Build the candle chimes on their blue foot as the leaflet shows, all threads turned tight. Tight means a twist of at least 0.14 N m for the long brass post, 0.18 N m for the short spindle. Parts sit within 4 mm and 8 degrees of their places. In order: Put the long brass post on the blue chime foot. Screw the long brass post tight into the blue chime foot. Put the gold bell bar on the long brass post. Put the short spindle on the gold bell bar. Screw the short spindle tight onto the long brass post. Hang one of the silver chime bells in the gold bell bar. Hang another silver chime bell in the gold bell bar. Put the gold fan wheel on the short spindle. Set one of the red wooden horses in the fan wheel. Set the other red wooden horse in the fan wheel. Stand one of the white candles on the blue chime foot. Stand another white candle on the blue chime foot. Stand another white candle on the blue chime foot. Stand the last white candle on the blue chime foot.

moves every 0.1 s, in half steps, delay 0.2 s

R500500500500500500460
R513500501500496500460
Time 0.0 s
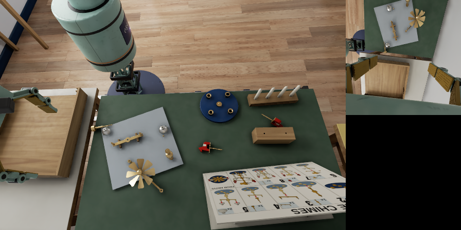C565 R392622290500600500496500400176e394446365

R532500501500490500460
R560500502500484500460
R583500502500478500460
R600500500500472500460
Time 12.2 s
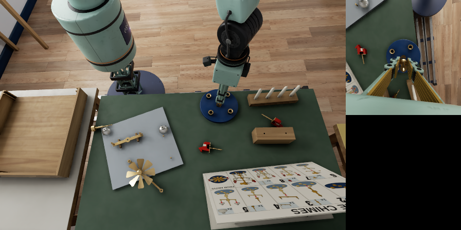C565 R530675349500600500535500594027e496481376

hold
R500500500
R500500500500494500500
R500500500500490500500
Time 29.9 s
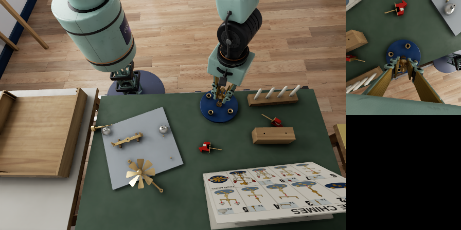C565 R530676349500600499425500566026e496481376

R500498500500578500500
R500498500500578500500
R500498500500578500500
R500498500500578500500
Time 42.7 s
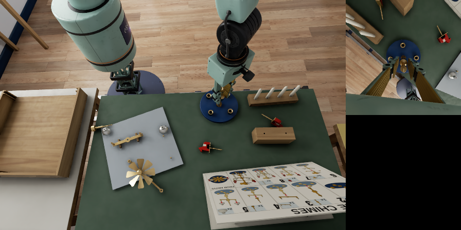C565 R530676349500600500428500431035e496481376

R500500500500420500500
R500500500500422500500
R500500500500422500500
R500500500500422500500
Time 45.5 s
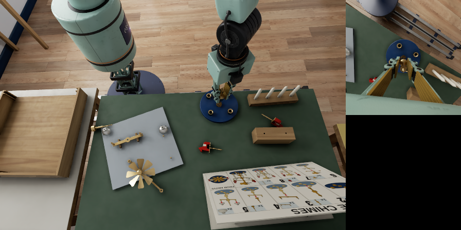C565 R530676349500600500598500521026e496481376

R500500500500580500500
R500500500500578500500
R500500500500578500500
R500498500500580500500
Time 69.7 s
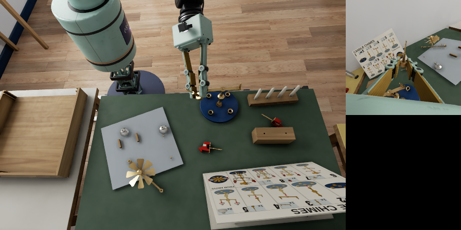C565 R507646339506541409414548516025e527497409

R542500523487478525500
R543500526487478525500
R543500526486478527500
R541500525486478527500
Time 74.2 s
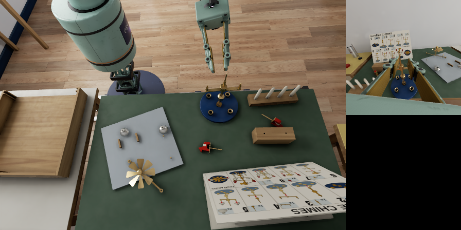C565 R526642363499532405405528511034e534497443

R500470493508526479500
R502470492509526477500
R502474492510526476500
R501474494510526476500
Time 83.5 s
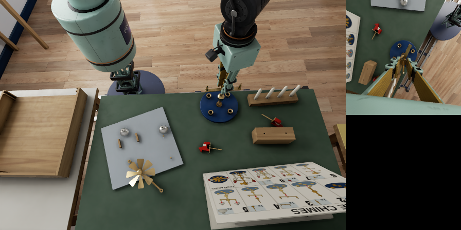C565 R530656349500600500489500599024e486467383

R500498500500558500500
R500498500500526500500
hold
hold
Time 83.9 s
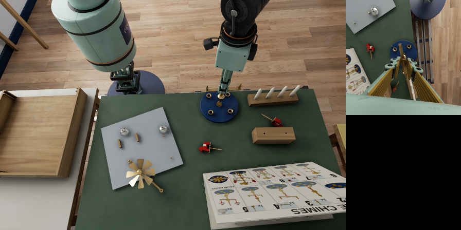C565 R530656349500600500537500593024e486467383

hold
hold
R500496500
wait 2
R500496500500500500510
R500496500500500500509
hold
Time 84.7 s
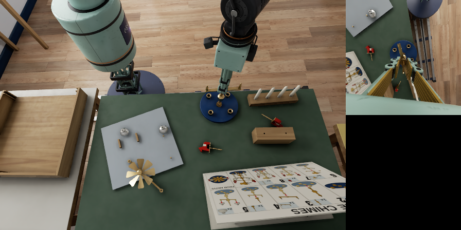C565 R530656349500600500538500593025e486467383

hold
R500502500500492500500
R500500500500464500500
R500500500500434500500
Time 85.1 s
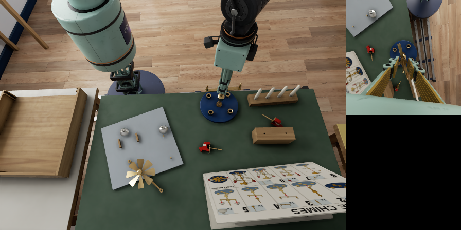C565 R530656349500600500536500593033e486467383

R500500500500422500500
R500500500500422500500
R500500500500422500500
R500500500500422500500
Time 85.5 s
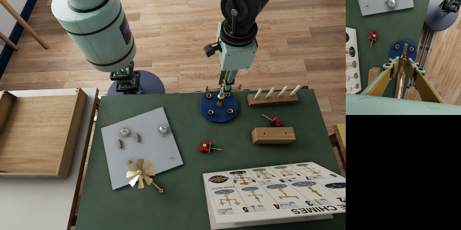C565 R530655349500600500482500598033e486467383

R500500500500422500500
R500500500500422500500
R500500500500422500500
R500500500500422500500
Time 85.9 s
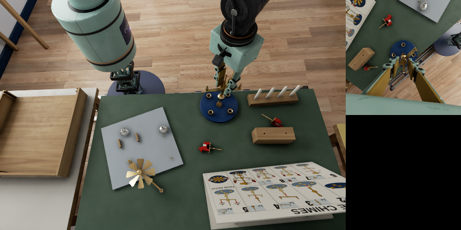C565 R530655349500600500429500570033e486467383

R500500500500420500500
R500500500500422500500
R500500500500422500500
R500500500500422500500
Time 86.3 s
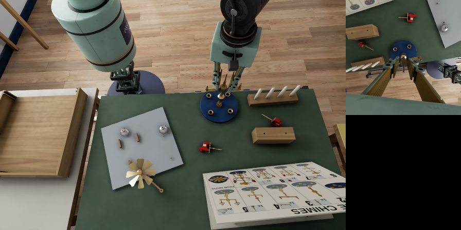C565 R530655349500600500402500518033e486467383

R500500500500422500500
R500500500500422500500
R500500500500422500500
R500500500500420500500
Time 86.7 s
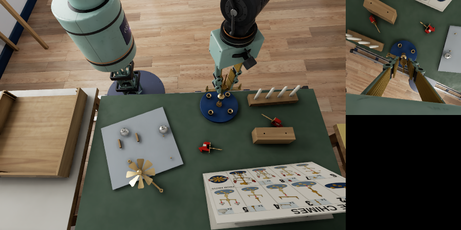C565 R530655349500600500409500458033e486467383

R498500499498422499500
R498500499498422499500
R500500500499422502500
R502500501499422502500
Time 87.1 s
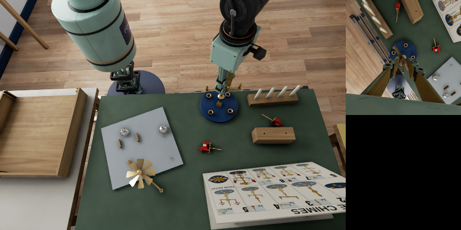C565 R530655349501600500449500414033e486467383

R502500501500422500500
R498500499500422500500
R498500499500422500500
R500500500500422500500
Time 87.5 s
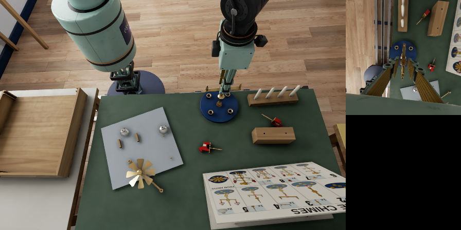C565 R530655349500600500507500400033e486467383

R500500500500422500500
R500500500500422500500
R500500500500422500500
R500500500500420500500
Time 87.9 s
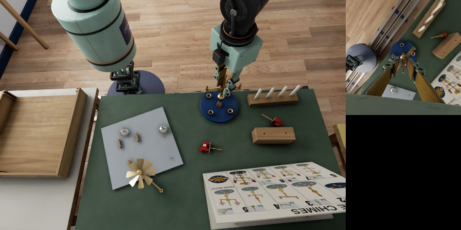C565 R530656349500600500563500422033e486467383

R500500500500422500500
R500500500500422500500
R500500500500422500500
R500500500500422500500
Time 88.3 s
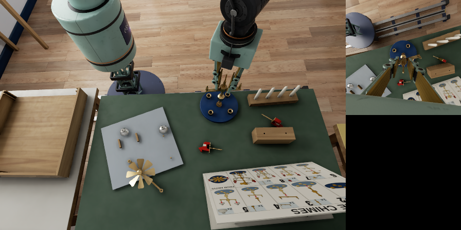C565 R530655349500600500596500472033e486467383

R500500500500422500500
R500500500498422499500
R500500500498422499500
R500500500500434500500
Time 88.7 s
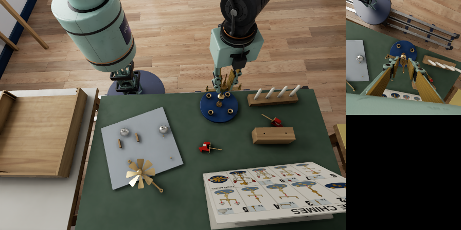C565 R530656349500600500595500531033e486467383

R500500500500464500500
hold
hold
R500500500500502500480
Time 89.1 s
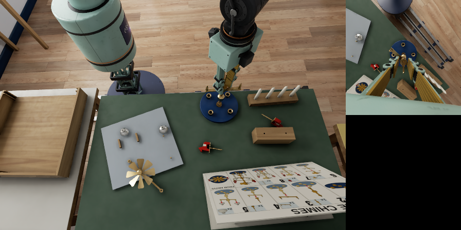C565 R530656349501600500581500559033e486467383

hold
hold
hold
R500500500500512500500
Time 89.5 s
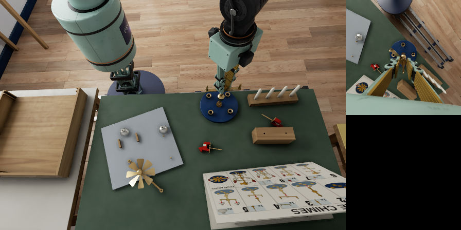C565 R530656349500600500581500559025e486467383

R500500500500544500500
R500500500500570500500
R500500500500578500500
R500500500500578500500
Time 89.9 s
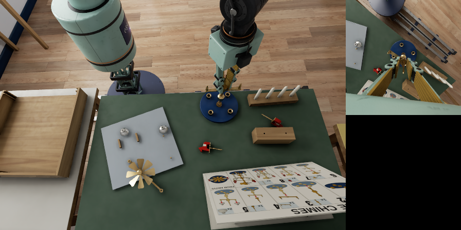C565 R530656349500600500595500532025e486467383

R500500500500578500500
R500500500500578500500
R500500500500578500500
R500500500500578500500
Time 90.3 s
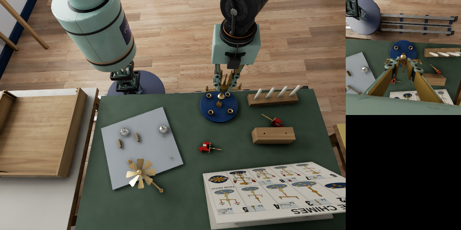C565 R530656349500600499596500473025e486467384

R500500500501578498500
R500500500501578498500
R500500500500578500500
R500500500500580500500
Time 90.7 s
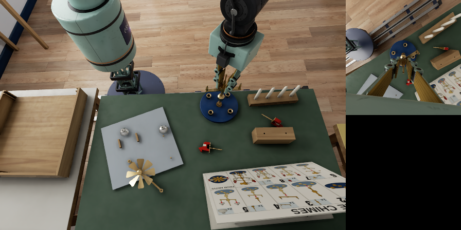C565 R530656349500600500564500423025e486467383

R500500500500578500500
R500500500500578500500
R500500500500578500500
R500500500500578500500
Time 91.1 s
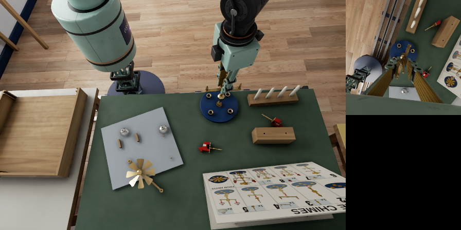C565 R530656349500600500508500400025e486467383

R500498500500578500500
R500498500500578500500
R500498500500578500500
R500498500500580500500
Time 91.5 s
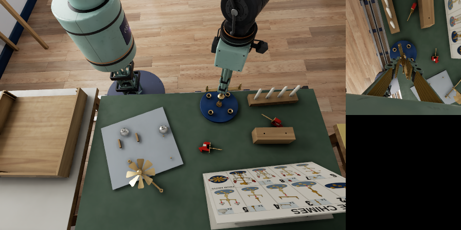C565 R530656349500600500451500413025e486467383

R500498500500580500500
R500498500500578500500
R500498500500578500500
R500498500500578500500
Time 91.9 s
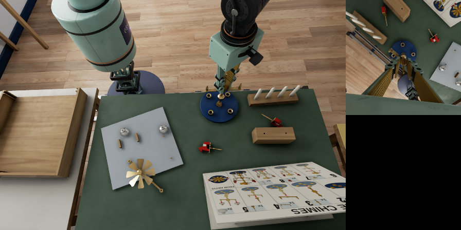C565 R530656349500600500410500457025e486467383

R500498500500578500500
R500498500500578500500
R500498500498578499500
R500498500498580499500
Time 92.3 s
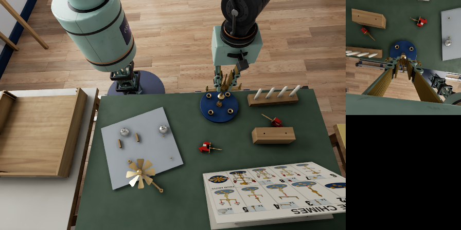C565 R530656349500600500401500516025e486467383

R500498500500580500500
R500498500501578498500
R500498500501578498500
R500498500500578500500
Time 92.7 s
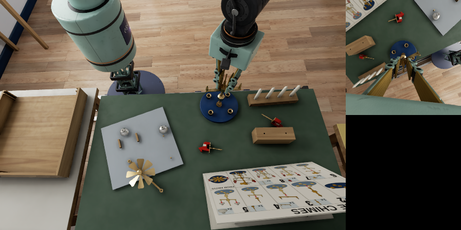C565 R530656349500600500428500570025e486467383

R500498500500578500500
R500498500500578500500
R500498500500578500500
R500498500500578500500
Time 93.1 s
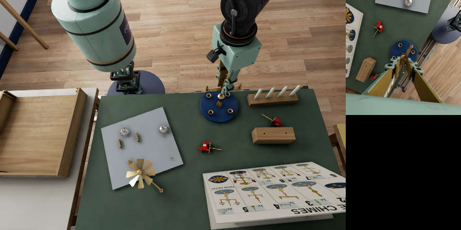C565 R530656349500600500480500598025e486467383

R500498500500578500500
R500498500500560500500
R500498500500530500500
hold
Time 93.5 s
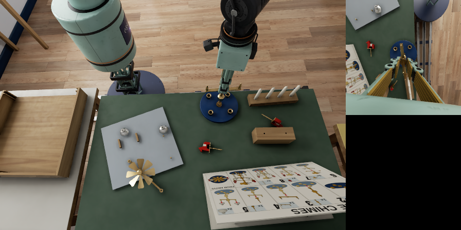C565 R530656349500600500534500594025e486467383

hold
R500498500500498500510
R500498500500498500508
hold
hold
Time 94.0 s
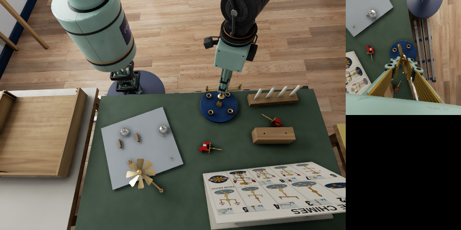C565 R530656349500600500537500593025e486467383

R500500500500496500500
R500500500500468500500
R500500500500436500500
R500500500500422500500
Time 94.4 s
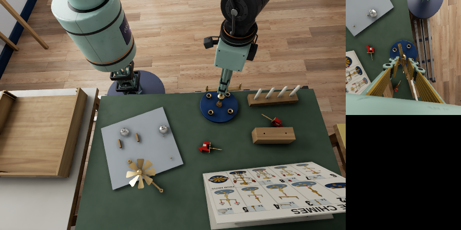C565 R530655349500600500533500594033e486467383

R500500500500422500500
R500500500500422500500
R500500500500420500500
R500500500500422500500
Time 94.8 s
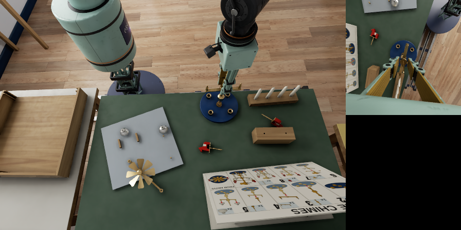C565 R530655349500600500476500597033e486467383

R500500500500422500500
R500500500500420500500
R500500500500422500500
R500500500500422500500
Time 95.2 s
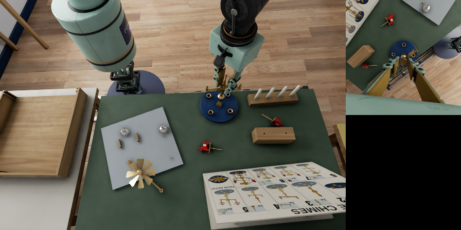C565 R530655349500600500424500565033e486467383

R500500500500422500500
R500500500500422500500
R500500500500422500500
R500500500500422500500
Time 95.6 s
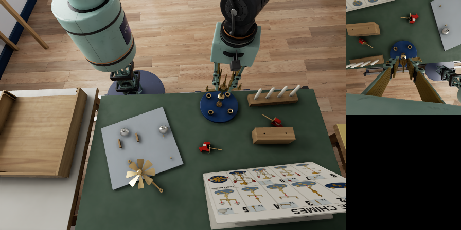C565 R530655349500600500401500511033e486467383

R500500500500422500500
R500500500500422500500
R500500500500422500500
R500500500500422500500
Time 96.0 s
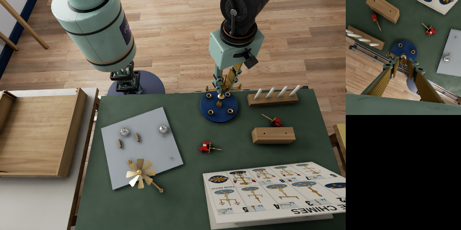C565 R530655349500600500412500453033e486467383

R500500500500420500500
R500500500498420499500
R500500500498422499500
R500500500499422502500
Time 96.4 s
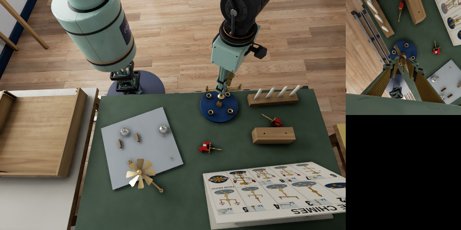C565 R530655349500600500455500411033e486467383

R500500500499422502500
R500500500500422500500
R498500499500422500500
R500500500500422500500
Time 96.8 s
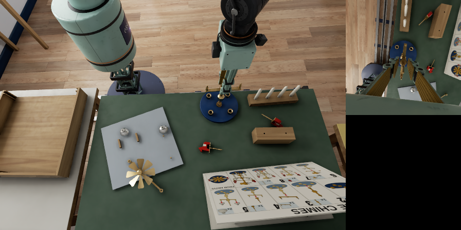C565 R530655349500600500514500401033e486467384

R502500501500422500500
R500500500500422500500
R500500500500422500500
R500500500500422500500
